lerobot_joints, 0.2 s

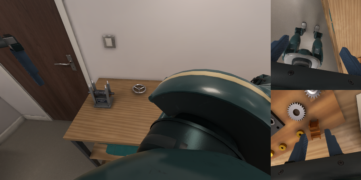R joints 81 136 -127 57 -57 59 -23, -182 -718 81, 0 0 -100, -93 -37 0, 37. L joints 129 9 -90 88 -52 97 -99, 351 -32 445, 0 0 -100, 0 -100 0, 110. Torso joints 496. Base. Head -54 41. Camera 78 -68 572, 44 -61 -66, -81 -58 0
{"right_j1.pos": 81.2, "right_j2.pos": 136.3, "right_j3.pos": -127.1, "right_j4.pos": 56.8, "right_j5.pos": -56.9, "right_j6.pos": 59.3, "right_j7.pos": -22.8, "right_grip.pos": 34, "left_j1.pos": 128.9, "left_j2.pos": 9.3, "left_j3.pos": -90.1, "left_j4.pos": 88.3, "left_j5.pos": -51.7, "left_j6.pos": 96.7, "left_j7.pos": -98.6, "left_grip.pos": 100, "t1.pos": 496.3, "forward.pos": 0.0, "left.pos": 0.0, "turn_left.pos": 0.0, "pan.pos": -54.3, "tilt.pos": 41.4}

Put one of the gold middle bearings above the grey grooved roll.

{"right_j1.pos": 81.3, "right_j2.pos": 136.4, "right_j3.pos": -127.4, "right_j4.pos": 57.2, "right_j5.pos": -57.0, "right_j6.pos": 58.9, "right_j7.pos": -22.1, "right_grip.pos": 34, "left_j1.pos": 128.9, "left_j2.pos": 9.2, "left_j3.pos": -90.1, "left_j4.pos": 88.3, "left_j5.pos": -51.7, "left_j6.pos": 96.7, "left_j7.pos": -98.6, "left_grip.pos": 100, "t1.pos": 496.3, "forward.pos": -0.1, "left.pos": 0.0, "turn_left.pos": 0.0, "pan.pos": -54.2, "tilt.pos": 41.3}
